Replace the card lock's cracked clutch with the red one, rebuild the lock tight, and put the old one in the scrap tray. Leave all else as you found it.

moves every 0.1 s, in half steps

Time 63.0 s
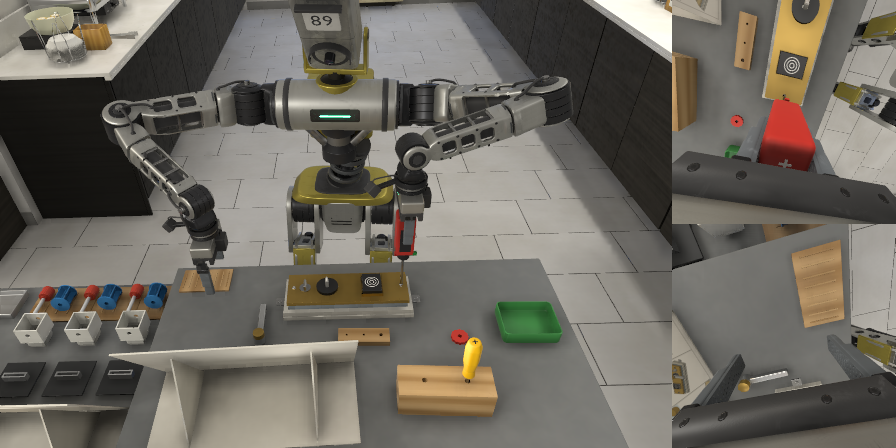C539 R414713471500600500500500600110e366634519 L529685471499600500500500600042e598614486

L500500500
L500498500
hold
hold
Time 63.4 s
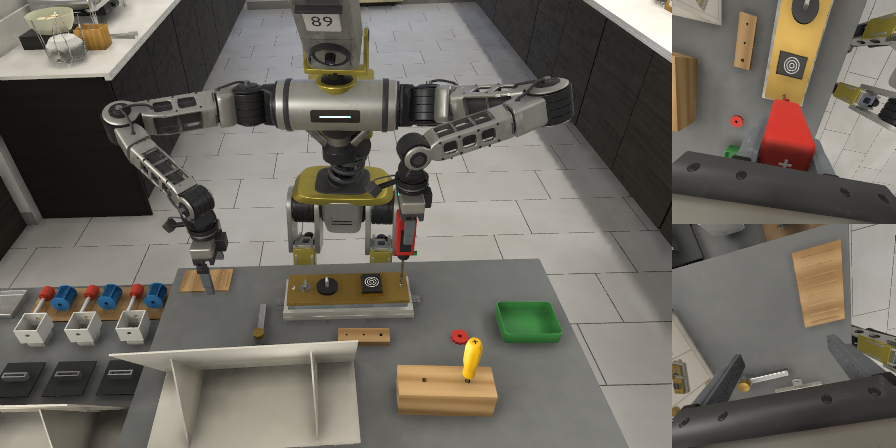C539 R415713471500600500500500600110e366634519 L529685471499600500500500600042e598614486

hold
L497474499
L491450500
L465438499e473458492
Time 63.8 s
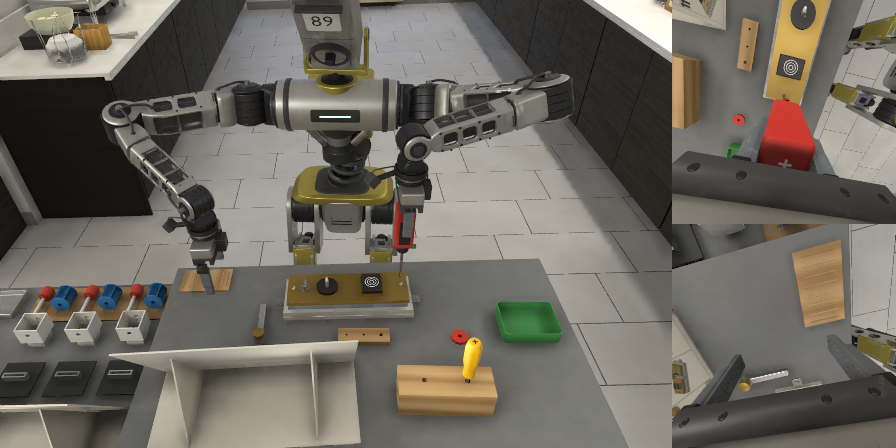C539 R415713471500600500500500600110e366634519 L527679471498600500500500600042e598612487

L436442497
L411462498500500500500
L401486499
L396498499
